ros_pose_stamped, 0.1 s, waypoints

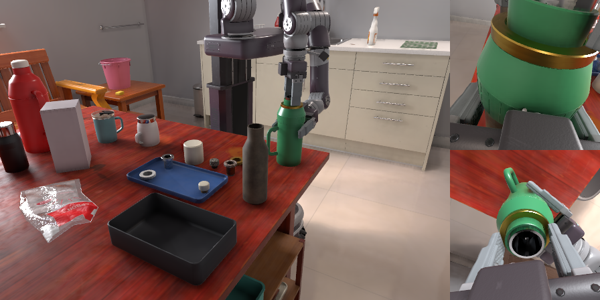R 359 -282 964, 0 0 -100, -76 65 0, 61. L 360 -299 862, 3 -98 -22, -100 -3 0, 86. Base. Camera 894 -1172 1252, -62 66 -41, 74 67 -3
right_pose: {position: {x: 0.3588, y: -0.2819, z: 0.9638}, orientation: {x: 0.420, y: -0.907, z: -0.001, w: 0.002}}
right_gripper: {position: 0.0611}
left_pose: {position: {x: 0.3596, y: -0.2986, z: 0.8623}, orientation: {x: 0.561, y: -0.542, z: 0.450, w: 0.435}}
left_gripper: {position: 0.0864}
base: {forward: 0.0000, left: 0.0000, turn_left: 0.000}

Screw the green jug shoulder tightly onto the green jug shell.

right_pose: {position: {x: 0.3589, y: -0.2821, z: 0.9632}, orientation: {x: 0.437, y: -0.900, z: -0.002, w: 0.002}}
left_pose: {position: {x: 0.3593, y: -0.2982, z: 0.8620}, orientation: {x: 0.557, y: -0.541, z: 0.449, w: 0.442}}
left_gripper: {position: 0.0730}
base: {forward: 0.0002, left: -0.0001, turn_left: -0.001}
